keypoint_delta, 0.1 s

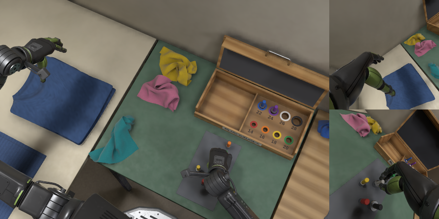R 112 1460 329, 0 100 0, 20 0 98, 7, tips 15 35 125, 24 57 126, 6 57 126, -10 40 66, -22 39 60. L -402 1146 583, 0 100 0, -45 0 -90, 96, tips 15 12 123, 21 -106 124, 4 -106 125, -13 -107 122, -28 -104 102. Base. Camera 2371, -4 94 35, 100 4 0

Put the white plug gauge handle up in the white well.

R500500500502501507499501493t502514494i498493497m499493496r500500497l501501498 L500500500
